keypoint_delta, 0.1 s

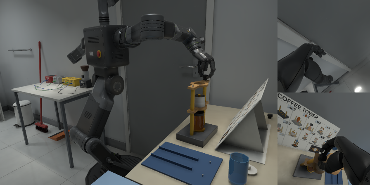R 331 195 980, 0 100 0, 61 0 -80, 27, tips 14 25 124, 24 67 125, 6 67 126, -10 42 56, -22 42 51. L -230 159 1836, 0 100 0, -70 0 -72, 70, tips 15 -4 124, 24 -89 126, 6 -90 126, -10 -40 66, -22 -39 59. Base. Camera 503, -1 27 96, 100 5 0

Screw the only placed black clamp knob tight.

R498499498478501484522501518t501497500i500504500m500505499r500499504l501498505 L499500499497499498503499504t500500500i500500500m500500500r500500499l500500500
